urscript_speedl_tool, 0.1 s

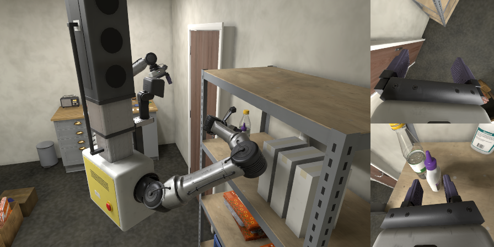R 252 486 1110, 76 42 50, 55 0 -83, 47. L -141 322 1445, 40 91 -10, -80 29 -53, 94. Base. Camera 631, 0 37 93, 100 1 0

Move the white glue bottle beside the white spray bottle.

speedl(in_tool([0.054, 0.005, 0.129, -0.02, 0.00, -0.04]), a=5) # right
rq_move(86) # right
speedl(in_tool([0.000, 0.000, 0.000, 0.00, 0.00, 0.00]), a=5) # left
rq_move(0) # left
set_base([0.000, 0.000, 0.00])
